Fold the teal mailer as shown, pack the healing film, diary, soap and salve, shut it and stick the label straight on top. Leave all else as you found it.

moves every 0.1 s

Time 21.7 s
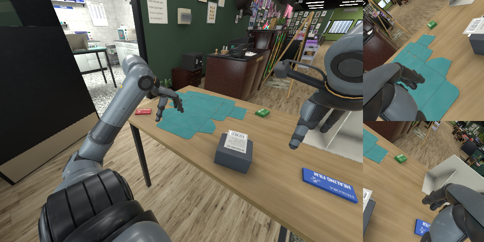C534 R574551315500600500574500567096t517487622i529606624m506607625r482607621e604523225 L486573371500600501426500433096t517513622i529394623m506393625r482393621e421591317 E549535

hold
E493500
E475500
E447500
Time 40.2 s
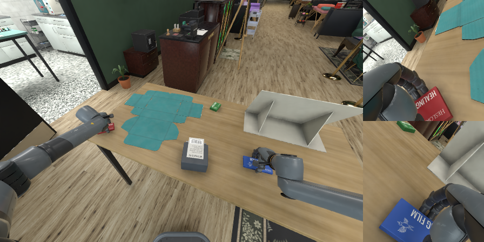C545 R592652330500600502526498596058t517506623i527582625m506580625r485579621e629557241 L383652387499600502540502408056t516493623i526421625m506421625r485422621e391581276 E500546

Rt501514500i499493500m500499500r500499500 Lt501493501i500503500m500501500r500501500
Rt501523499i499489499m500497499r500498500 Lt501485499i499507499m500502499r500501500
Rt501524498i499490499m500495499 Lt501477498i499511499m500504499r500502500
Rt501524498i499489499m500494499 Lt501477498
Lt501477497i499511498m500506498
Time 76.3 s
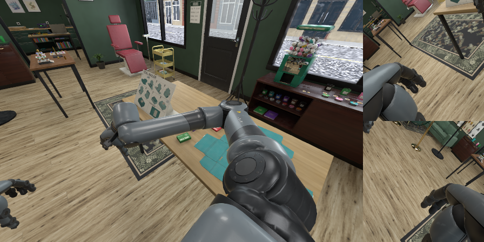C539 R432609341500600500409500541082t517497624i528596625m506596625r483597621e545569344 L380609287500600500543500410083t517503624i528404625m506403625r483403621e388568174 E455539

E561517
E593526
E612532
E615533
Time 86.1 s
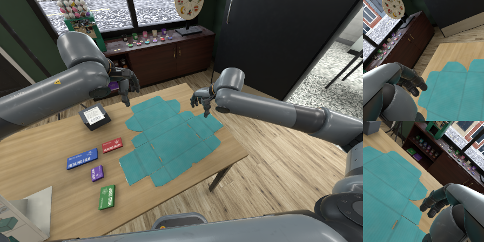C550 R521610360501600499442501582061t517508624i527586625m506585625r484585621e610564290 L451584349501600498494498400062t517492624i527414625m506413625r484413621e381556268 E494550

R512521495498482499500t500511500i499489500m500488500r501488500 L506547480498477499500t500489500i499511500m500512500r501511500
R512521496498481499500t500510500i499489500m500488500r501488500 L506549480498476500500t500490500i499512500m500512500r501511500
R511522495498480498500t500509500i499489500m500495500r500495500 L507550480498476500500t500491500i499510500r501512499
R512522495498480498500t500507500i499494500m500495500r500495500 L507549480498476500500t500492500m500506500r500506499
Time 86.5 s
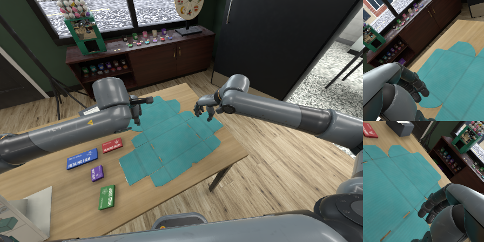C550 R526619358505600498421505561036t517520624i526572625m506574625r485574621e612563287 L453605340503600496530495405036t517480624i526428625m506427625r485427621e383567268 E494550

R512521495498481499500t500502500i500496500 L506549479498476500500t500500499m500502499r500504500e512528504
R511521495498481499500t500499500m500499500 L506549480498477500500t500493499i499506499m500505499e514528503
R510525496499483498500t500504499i500496499m500498499 L506549482498480500500t500501500i500501500m500501500e514529500
R507530497499486499500t500502500i500500499m500499500 L505550486498483499500t500494499i500503499m500502499e514528497
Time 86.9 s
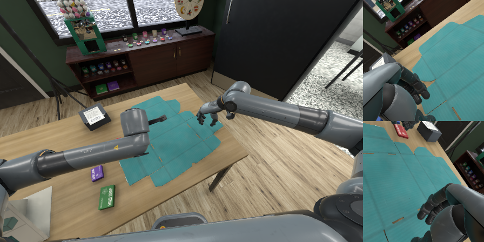C550 R531628356507600498409508541031t517522624i526569625m506571625r485571621e612564287 L456624333505600494557492418028t517476623i525432624m506431624r485429621e389580269 E494550

R505537498499491499500t500503500i500499500m500498500 L503550491499489500500t500500501i500498500m500499500e511523495
R502539499499495500500t500499500i500502500m500499500 L501546495500495500500e508517495
R501536499500498500500m500500499 L500538498500498500500e505512495
R500529499t500499500i500501500m500501500 L500530499e504509496
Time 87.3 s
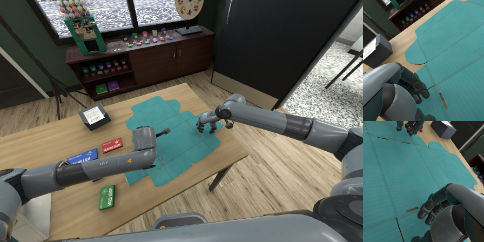C550 R532646356508600497406508532030t517523623i526570624m506570624r485571621e609571288 L457646330505600493566491425030t517476624i526431624m506430624r485429621e393588267 E494550

R500520499 L500520499
R500512500 L500512500
R502508500 L500506501t500500499
hold
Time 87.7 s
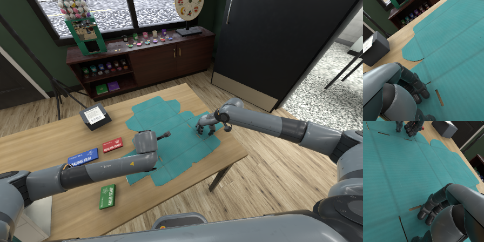C550 R532649357507600498406507532029t517523623i525568624m506569624r485571621e608573289 L457650331505600495566493425029t517476623i525432624m506430624r485429621e394590267 E494550

R502508500i500503501 Li500498501
Rm500502501
Ri500504502 Li500497501m500499501
Ri500505502
R503507500m500503501 L501505501i500496501
R507508498499502498500i501506502m500503501 L504505504498502499500
R513508496499505498500 L508505509498505499500
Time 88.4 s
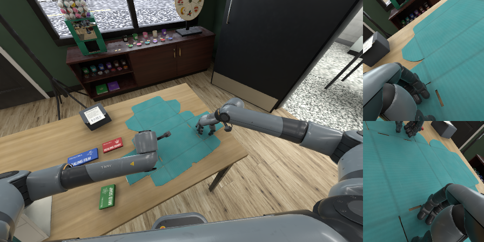C550 R532649357507600498406507533030t517523623i526569625m506571625r485571621e609573289 L457649331505600495565493424029t517476623i525432624m506431624r485429621e394590268 E494550

R519508493498508498500i500505501m500501501 L512505515498508500500i500495501
R523509491498510498500m500499500 L515505519499510500500m500498501
R524510489499511498500i500496499 L515505520499511500500
R523510488499511498500i499492499 L515505520499512499500i501494501
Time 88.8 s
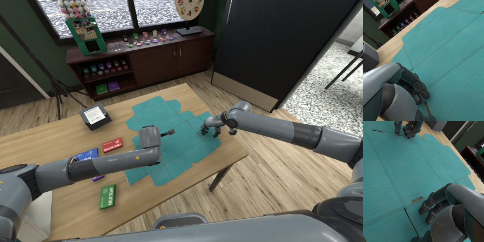C550 R539648353505600498411506546036t517523623i527581626m506571625r485571621e615570282 L462649338504600494555493417028t517476623i525432624m506431624r485429621e398589272 E494550

R521510487498511497500i499489499 L514505520498512499500i501493501m500497501
R519509486498512497500i499487499 L513505520498512500500i501493501e507494513
R517509486498512497500i499486499 L512505520499512500500i501493502e507494512
R516509487498511497500i499487498 L512505520499511500500e507496511
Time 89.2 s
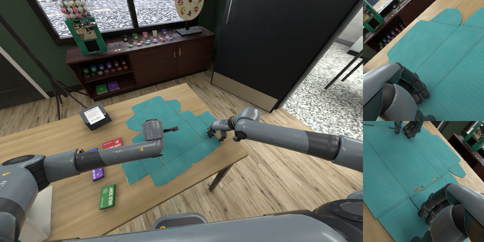C550 R545649349505600497419506558033t517523623i526575625m506571625r485571621e620567275 L467649345503600493541492409029t517476623i526431624m506431624r485430621e401587277 E494550

R514509486498511498500i499491499 L513506520499511499500i501494502e508497511
R513508486498512498500m500499500 L514506519499512499500
R512507486497512498500i500499500 L514506518498512500500i501493501m500499500
R511507486497512498500i500501500 L514506519498512500500m500500501
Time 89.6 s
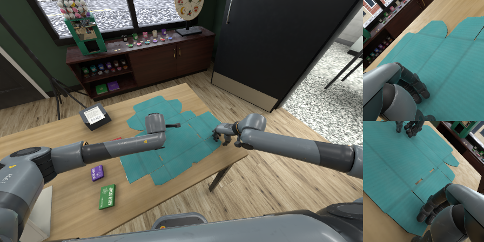C550 R551649343505600495431507572027t517523623i525564624m506570624r485571621e623565268 L472649355502600493523492403030t517476623i526431625m506429625r485430621e404585282 E494550

R509507487498512499500i500502500 L515506519499512500500m500501500
R508507487498512499500i500503501m500500501 L515506518499512500500i501493501
R508507487498511499500i500503501 L515506517498511500500
R507507487498511499500i500503501 L514506516498510500500
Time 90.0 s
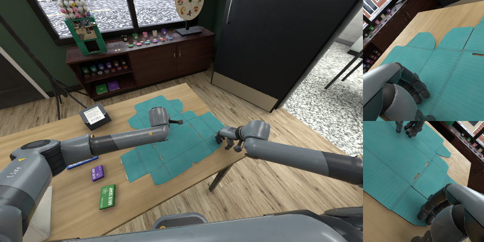C550 R553649338504600495443507582029t517523623i525567624m506570624r485571621e624565262 L477649361501600493509493401029t517476623i526431625m506430625r485430621e409583287 E494550

R506508489498509499500i500501500 L512506513499509500500
R505508491498506499500 L509506510499506500500i501491502
Ri500495499 L506506506499503500500m500499500
L503506502
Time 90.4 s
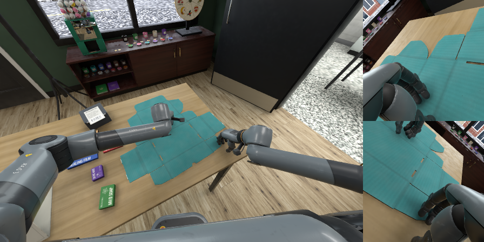C550 R554648335503600495452506588033t517523623i526575625m506570625r485571621e625566259 L482649367500600492498492400029t517476623i525432625m506430625r485430621e412583289 E494550

R503508497497501498500i499492499 Li501490501
Ri499492499
Ri499491499
R503507498i499491499 L500505500i501490501
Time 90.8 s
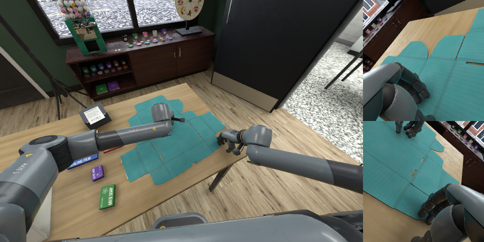C550 R554649335503600494453506588031t517523623i526572625m506570625r485571621e625566259 L482649366500600493498493400029t517476623i526431624m506430625r485430621e412583289 E494550

R503501498i499492499 L500499500
R503493500 L499492500498501501500i501490501e496490503
R498484509498499499500 L492484497498503501500e489486501
R492479519498498499500i500503501 L483479491497506501500i500504500
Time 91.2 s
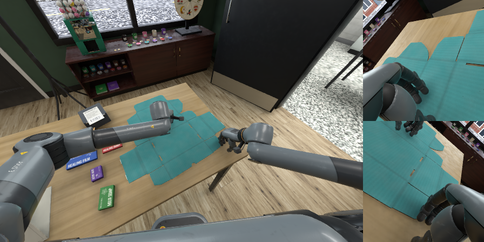C550 R554646335504600492452509587027t517523623i525564624m506570625r485571621e624563259 L480645365499600491496491401034t517476623i526421625m506430625r485430621e408580288 E494550

R486484532497497498500i500505501 L470484484495509501500i499508499
R482491543497497497500 L460491479494512502500i499508499
R479495550496496497500i500503500 L455497477493514502500
R479496551496496497500 L455498476493515502500
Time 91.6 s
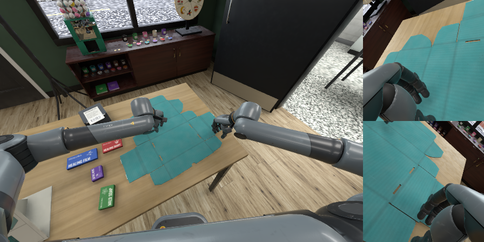C550 R548641350507599488449514585030t517523623i526569625m506570625r485571621e618571275 L467641358495599485482485403030t517476623i526429625m506430625r485430621e395572281 E494550

R480495551497496497500e468513546 L455497475493516502500e470474476
R481495551497496497500e465508545 L455496475493516502500e474472477
R480495551497497497500e461506543 L455497475493515502500e479474476
R480497550497497497500e456503541 L456498476493515502500
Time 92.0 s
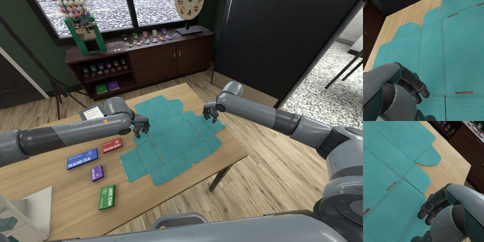C550 R538639374513597481445523580030t517523623i526570625m506570625r485571621e602575295 L445639345487597478458474413030t517476623i526430625m506430625r485430621e383561270 E494550

R482502546498497498500 L460503478493514502500
R485508539498497498500 L466509481494512502500
R491517525 L477517487496508501500
R496522513501499499500 L488522493498504501500
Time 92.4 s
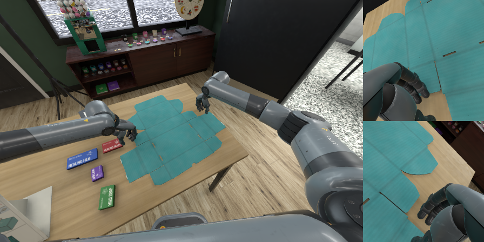C550 R531642390516596477442528577030t517523623i526570625m506570625r485571621e583576307 L431643337480594473444467424030t517476623i526430625m506430625r485430621e379556263 E494550

R500521505 L496520497
R501515502 L500513499
R502508500 L500507500
hold
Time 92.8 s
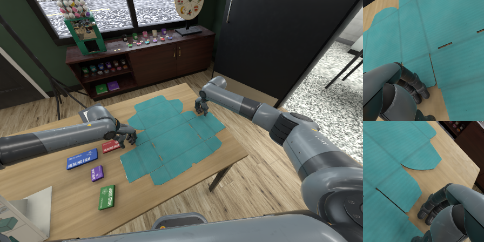C550 R531649392517596478442528576030t517523623i526570625m506570625r485571621e579578307 L430648336479594473444466424029t517476623i525432624m506430624r485430621e379559264 E494550

L499504498499500500500
Li500497501
hold
Li500496501
R502502497499500500500 L502504500
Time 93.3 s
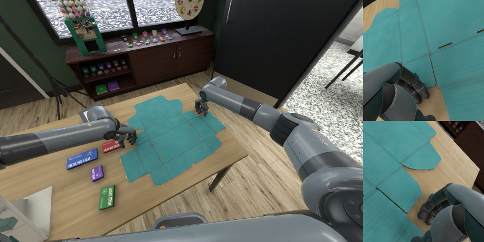C550 R531649392517596479442527577030t517523623i526570624m506570625r485571621e580578307 L430648337480594473444466425028t517476623i525432624m506431624r485430621e379559264 E494550

R505502494 L505504502i500495502
R511502492500502500500 L510503506499501500500m500498501
R517503491500504500500 L514503511500502500500i501492502
R523503490499506500500 L517503517500504500500i501490501m500496501
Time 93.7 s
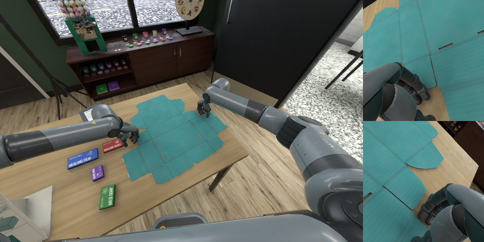C550 R535649389516596478444527578030t517523623i526570624m506570625r485571621e586579305 L433649340479594473443466425026t517476623i525435624m506432624r485430621e382561267 E494550

R529503490499508500500 L518503522499505500500i501489501
R531503490499510500500i500501501 L517503525499505501500i501489501m500496501
R530503489499511500500 L517503527500506501500i501489502
R527503487499511499500 L516503527500506500500i501489502m500496502e520505524
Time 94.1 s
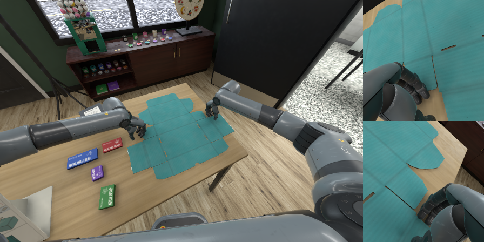C550 R545648385513596476453527584030t517523623i526570625m506570625r485571621e595579299 L439648348477594474438466429028t517476623i525432624m506431624r485430621e388565277 E494550

R527504485499511499500e522495484 L516503527500506500500
R527504485499511500500 L517504527500506500500
R526504484499511499500 L518504527500506501500i501489502
R524504483499511499500 L518504526500506501500
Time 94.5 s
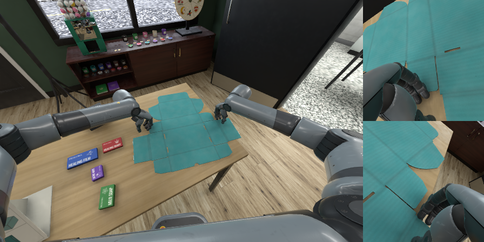C550 R558648378508596475469526592030t517523623i526570625m506570625r485571621e605576291 L447648361475594477431466436029t517476623i526431625m506430625r485430621e397566287 E494550

R523504483499512500500 L519504526500506500500
R522504482498512500500 L519504526500506500500m500497500
R521504482498511499500i500500499 L520504525500506501500i501488501
R518503484499510499500i500500499 L520504523500506501500m500498500
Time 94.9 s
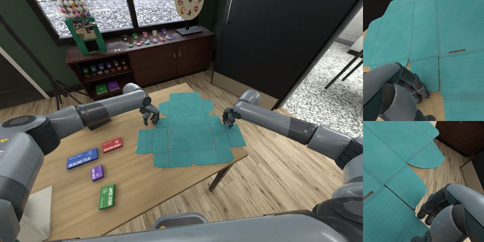C550 R567649370504596473485527595030t517523623i526570625m506570625r485571621e612574283 L454648372473594479425466443030t517476623i525431625m506429625r485430621e410568295 E494550

R515501485500510500500 L519504522500506500500
R513500486500509500500 L517504520500505500500
R511501487499508500500 L516503517500504501500i501488501m500499500
R509501490499506500500 L513503514500503501500m500500499
